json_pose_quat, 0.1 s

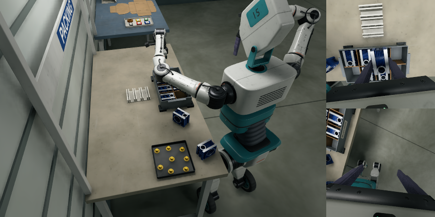R 330 -173 329, 0 0 -100, 0 -100 0, 128. L 583 278 172, -1 0 -100, 98 -17 -1, 55. Base. Camera -564 810 1038, 65 -30 -70, -44 -90 -1
{"right": {"position": [0.330, -0.173, 0.329], "rotation": [0.000, 1.000, 0.000, 0.000], "gripper": 0.128}, "left": {"position": [0.583, 0.278, 0.172], "rotation": [0.001, -0.766, -0.643, 0.005], "gripper": 0.055}, "base": [0.000, 0.000, 0.000]}

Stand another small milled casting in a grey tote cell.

{"right": {"rotation": [-0.001, 1.000, 0.000, 0.000]}, "left": {"position": [0.613, 0.223, 0.172], "rotation": [0.000, -0.784, -0.621, -0.001], "gripper": 0.045}}
